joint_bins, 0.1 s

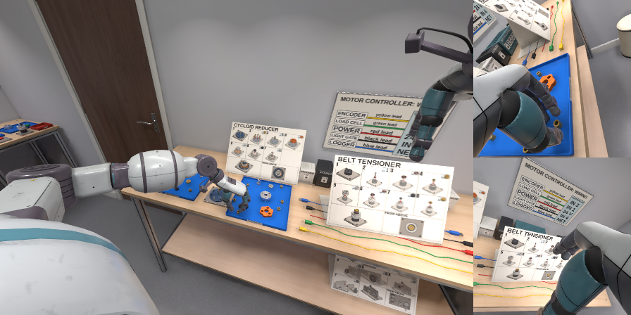R joints 98 22 -50 106 51 -115 60, 694 0 483, 0 0 -100, 100 0 0, 119, tips 21 -13 152, 30 130 154, 6 130 155. L joints 28 75 -26 104 93 -46 -35, 590 445 45, 3 -2 -100, -70 72 -4, 20, tips 21 -38 154, 33 -78 155, 9 -77 154. Torso joints 520. Camera 153 59 666, 64 56 -53, 66 -75 0

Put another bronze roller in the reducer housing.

128 128 128 128 128 128 128 255 128 128 128 128 128 128 128 128 128 128 128 128 128 128 128 128 42 128 128 128 128 128 128 128 128 128 128
